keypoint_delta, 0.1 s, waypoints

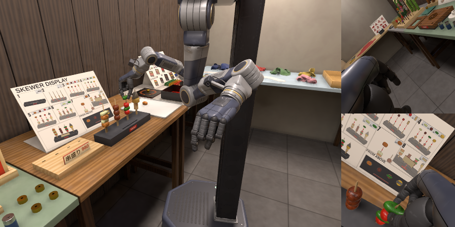R -232 328 1007, -9 98 -17, -91 -2 42, 7, tips 15 30 125, 15 61 126, 7 44 66, -10 42 59, -22 40 54. L 79 285 460, -24 94 -25, 66 34 67, 25, tips 15 -19 124, 15 -75 126, 6 -44 74, -10 -41 66, -21 -39 59. Base. Camera 497, 0 39 92, 100 1 0

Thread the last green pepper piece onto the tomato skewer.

R500518500494500503507500497t501506499i501494498m500500500r500500499l501501499 L500500499503502505496499499t500500500i500500500m500500500r500500500l500500500 B500500500
